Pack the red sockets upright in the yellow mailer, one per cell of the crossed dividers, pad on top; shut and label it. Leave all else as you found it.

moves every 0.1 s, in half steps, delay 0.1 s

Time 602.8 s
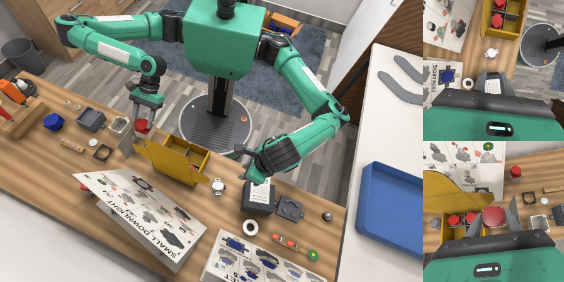C562 R446688359474576441408500539052e377650437 L534684311471595514541500591030e614670360

R596532488
R593540483e568504419
R585544482498500500500e569508428
R561552487e551520445
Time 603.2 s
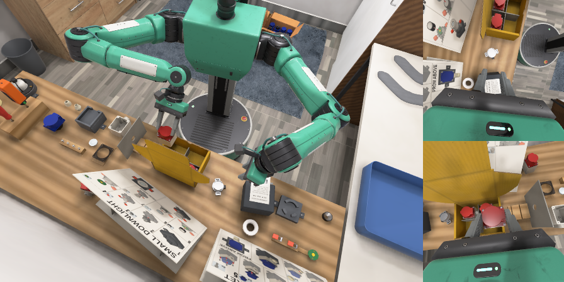C562 R467696355474577441409500540052e392649419 L534684311471595514541500591030e614670360

R536554493
R515534499
R502510500
hold
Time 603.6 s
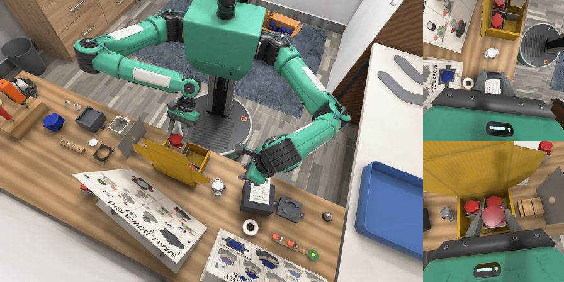C562 R474705353474576441409500541052e400654410 L534684311471595514541500591030e614670360

R499498504
R499502504500502500500
R497524504
R497548506500502500500
R497560506
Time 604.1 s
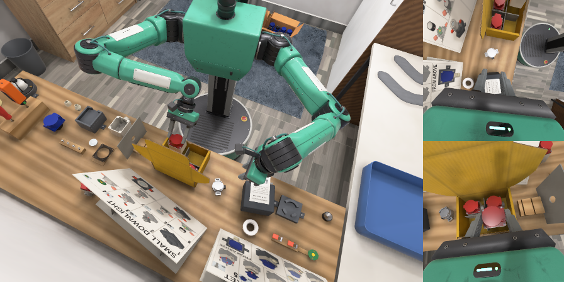C562 R474707353473576441409500541052e400655410 L535684311471595514541500591030e614670360

R499562504500502500500
R501560504e504530491
R501554504
R499540504
